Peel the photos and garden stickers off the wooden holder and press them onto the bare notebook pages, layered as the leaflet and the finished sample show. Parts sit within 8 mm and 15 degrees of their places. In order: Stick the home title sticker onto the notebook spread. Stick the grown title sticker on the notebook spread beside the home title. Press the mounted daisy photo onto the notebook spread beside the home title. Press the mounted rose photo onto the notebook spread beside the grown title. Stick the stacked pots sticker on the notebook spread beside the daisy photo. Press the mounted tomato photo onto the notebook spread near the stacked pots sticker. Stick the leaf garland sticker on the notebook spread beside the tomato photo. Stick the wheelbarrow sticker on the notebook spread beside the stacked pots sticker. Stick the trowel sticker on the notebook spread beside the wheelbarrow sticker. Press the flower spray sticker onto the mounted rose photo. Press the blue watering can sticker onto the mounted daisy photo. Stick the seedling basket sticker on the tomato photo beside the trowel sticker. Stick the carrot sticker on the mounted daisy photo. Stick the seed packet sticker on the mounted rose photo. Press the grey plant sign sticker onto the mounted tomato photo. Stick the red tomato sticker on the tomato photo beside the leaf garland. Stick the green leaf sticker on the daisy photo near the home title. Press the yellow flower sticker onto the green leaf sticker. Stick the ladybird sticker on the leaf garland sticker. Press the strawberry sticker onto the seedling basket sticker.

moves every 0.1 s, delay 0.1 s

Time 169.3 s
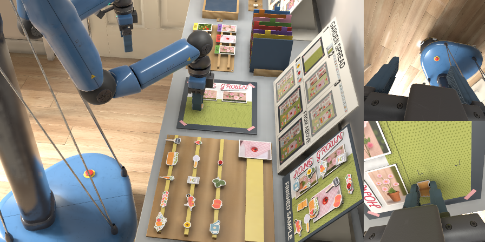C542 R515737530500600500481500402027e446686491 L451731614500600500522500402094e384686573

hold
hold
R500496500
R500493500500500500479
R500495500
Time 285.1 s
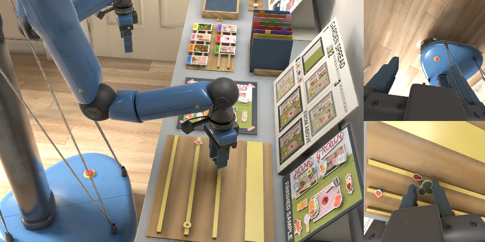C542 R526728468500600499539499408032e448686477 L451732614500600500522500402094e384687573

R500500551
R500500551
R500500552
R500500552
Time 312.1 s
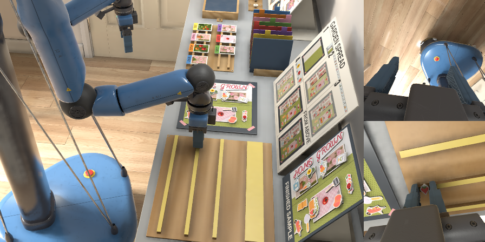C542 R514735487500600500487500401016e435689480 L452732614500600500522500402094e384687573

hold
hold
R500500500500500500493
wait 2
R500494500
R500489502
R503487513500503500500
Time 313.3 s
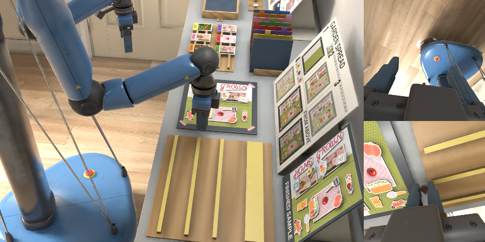C542 R518728503499600500476499403015e443687483 L451732614500600500522500402094e384687573

R512504543500509499500
R508508531500508500500
R505510521501508500500
R503507510
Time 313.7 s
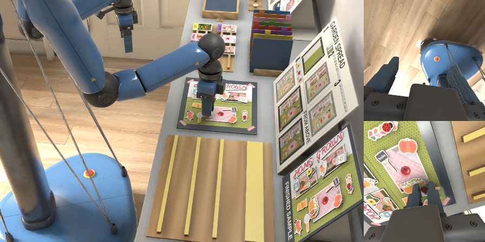C542 R522732517499600499463499407015e449685488 L452732614500600500522500402094e384687573

hold
hold
hold
R499504500500501500500
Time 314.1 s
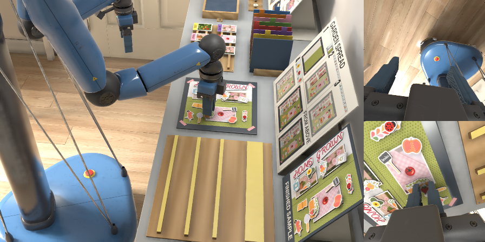C542 R522732518500600500462500407015e449685488 L451732614500600500522500402094e384687573

R499508500
R499508500
R500504500500500499510
R500502500500500500505
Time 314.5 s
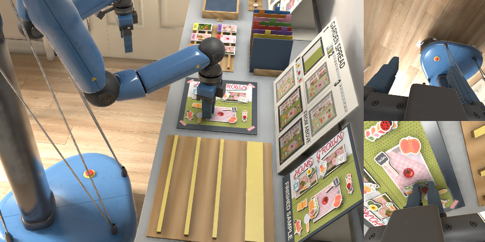C542 R522735518500600500462500408015e449686488 L452732614500600500522500402094e384687573

R500500500500500500500
hold
hold
R500496500
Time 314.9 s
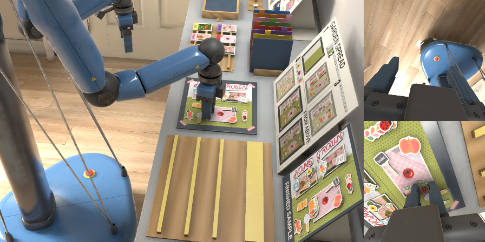C542 R522735518500600500462500408020e449686488 L452732614500600500522500402094e384687573

R500493500500500500486
R500495500
R500498500
hold
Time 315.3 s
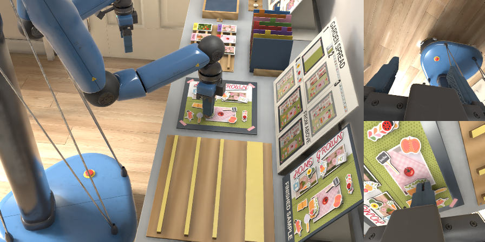C542 R522733518500600500462500408003e449685488 L451732614500600500522500402094e384687573

R500500500
R500503500
R500506500
R500505500
hold
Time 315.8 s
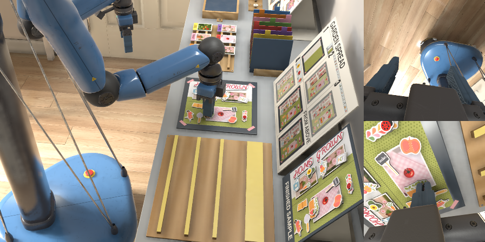C542 R522735518500600500462500408003e449685488 L451732614500600500522500402094e384687573

hold
hold
R500496500
R498488499500500500540
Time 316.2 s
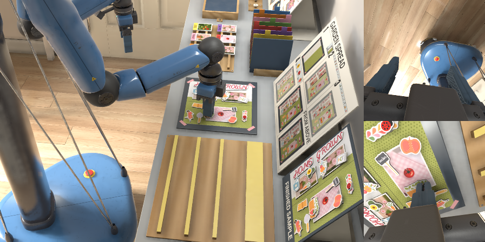C542 R522734518500600500462500408003e449685488 L451732614500600500522500402094e384687573

R490482492500498500540
R479481484500495500540
R469484476500494500540
R461488470500494500540
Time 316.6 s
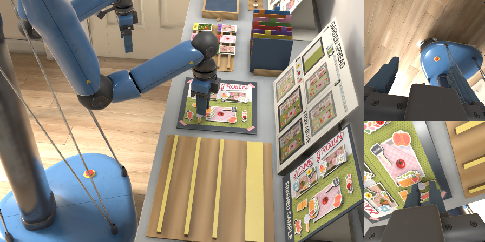C542 R512726510501600500468500405042e441687485 L452732614500600500522500402094e384687573

R458494467500494500540
R457498467500494501540
R457500467499495501531
R458500467499495500500
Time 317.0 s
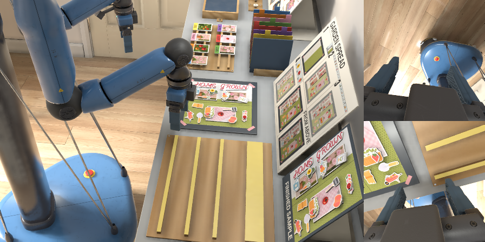C542 R495725497500600500475500403092e421689478 L452732614500600500522500402094e384687573

R461500469500494500500
R465500473500494501500
R474500480499494501500
R483501487499495500500
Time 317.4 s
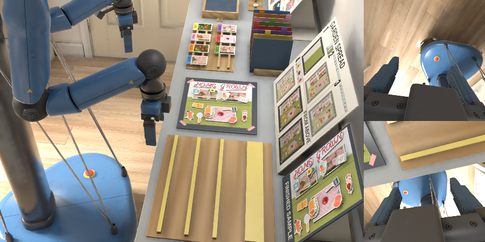C542 R480724486500600501484501401094e404686476 L451732614500600500522500402094e384687573

R492501493
R498500498
hold
hold
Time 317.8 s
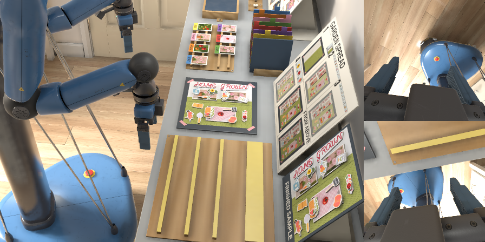C542 R478725484500600500486500401094e401686476 L452732614500600500522500402094e384687573

hold
hold
R500500500500499500500
hold
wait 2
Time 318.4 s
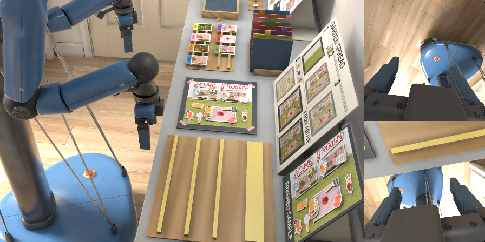C542 R478725484500600500487500401094e401686476 L451732614500600500522500402094e384687573

hold
hold
hold
hold
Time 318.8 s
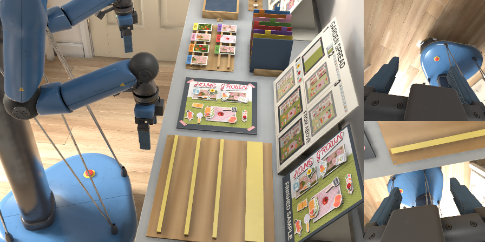C542 R478725484500600500487500401094e401686476 L451732614500600500522500402094e384687573

hold
hold
hold
hold
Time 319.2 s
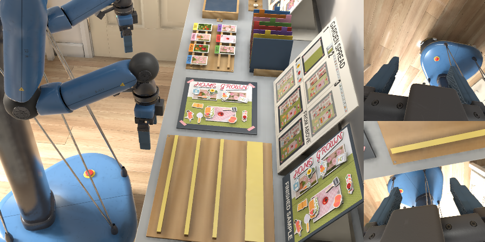C542 R478725484500600500487500401094e401686476 L451732614500600500522500402094e384687573

done
